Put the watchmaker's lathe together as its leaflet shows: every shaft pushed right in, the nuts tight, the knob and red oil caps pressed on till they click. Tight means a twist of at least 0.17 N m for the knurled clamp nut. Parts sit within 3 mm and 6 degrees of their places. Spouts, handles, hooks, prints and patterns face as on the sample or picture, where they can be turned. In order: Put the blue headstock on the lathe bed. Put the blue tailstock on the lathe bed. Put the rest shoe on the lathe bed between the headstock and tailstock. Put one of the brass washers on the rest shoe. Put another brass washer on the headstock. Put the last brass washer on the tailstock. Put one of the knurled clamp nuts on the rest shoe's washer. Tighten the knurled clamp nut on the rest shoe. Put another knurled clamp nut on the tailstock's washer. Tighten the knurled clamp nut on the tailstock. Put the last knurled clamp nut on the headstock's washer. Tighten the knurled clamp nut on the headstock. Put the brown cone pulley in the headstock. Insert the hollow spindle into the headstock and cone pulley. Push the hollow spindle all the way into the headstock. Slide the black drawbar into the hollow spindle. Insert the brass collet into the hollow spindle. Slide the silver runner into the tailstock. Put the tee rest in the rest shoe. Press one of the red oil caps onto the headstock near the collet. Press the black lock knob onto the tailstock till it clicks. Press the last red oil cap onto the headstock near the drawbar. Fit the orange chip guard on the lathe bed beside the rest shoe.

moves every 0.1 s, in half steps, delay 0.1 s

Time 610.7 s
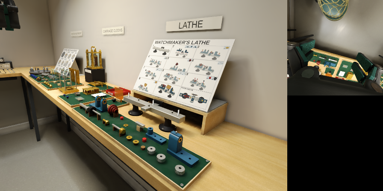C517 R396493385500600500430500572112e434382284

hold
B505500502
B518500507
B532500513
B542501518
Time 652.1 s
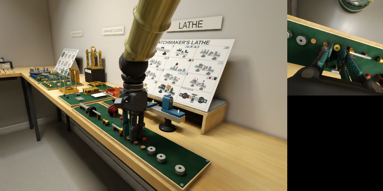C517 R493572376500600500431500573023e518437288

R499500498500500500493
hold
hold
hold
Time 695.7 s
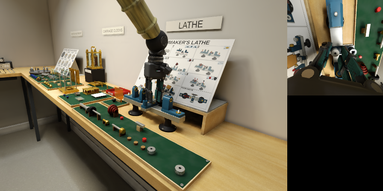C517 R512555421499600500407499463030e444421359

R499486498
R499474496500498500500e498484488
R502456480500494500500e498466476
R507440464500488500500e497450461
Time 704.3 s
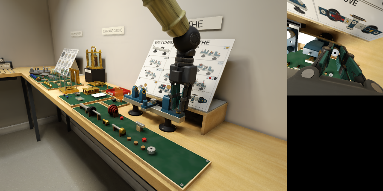C517 R535554395499600500570501429020e451420355

hold
R509500505
R528500516
R526500523500500497500
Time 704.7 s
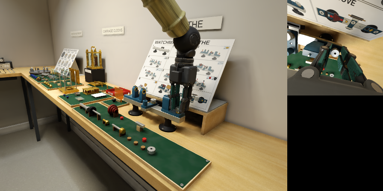C517 R535554395499600500569501428029e451421355

R505502522
R482500507
R469496484500500500500e485478491
R461498470e483468485
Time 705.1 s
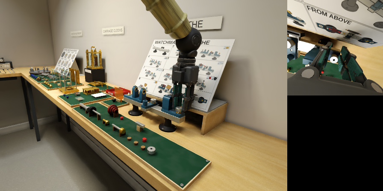C517 R538555399500600500569500428030e451423357

R458498467e480470485
R471498470
R493500478
R515498493
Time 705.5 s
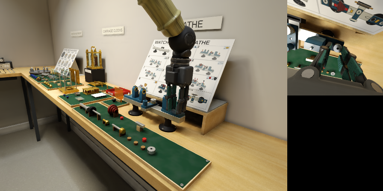C517 R531554392500600500569500428029e448417354

R530500515
R535500531
R537500534
R524500530
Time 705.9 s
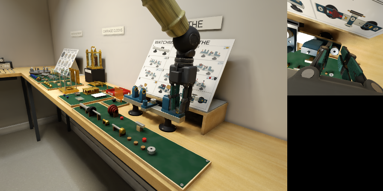C517 R535554394499600500569501428029e451420355

R505500522
R482500507
R469498487e484478492
R462498472
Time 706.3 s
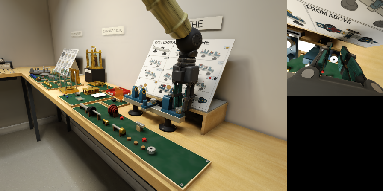C517 R537554398500600500569500428030e451423357

R458498467
R471498470
R491498476
R513500494
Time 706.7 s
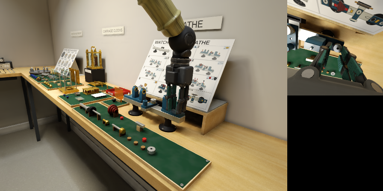C517 R531554392500600500569500428029e448417354

R530500515
R537502530
R537502534
R525500531
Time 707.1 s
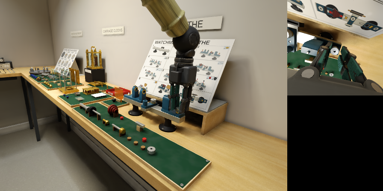C517 R535554394499600500569500428029e451420355

R505500522e504508505
R482500507
R470498485
R461498470
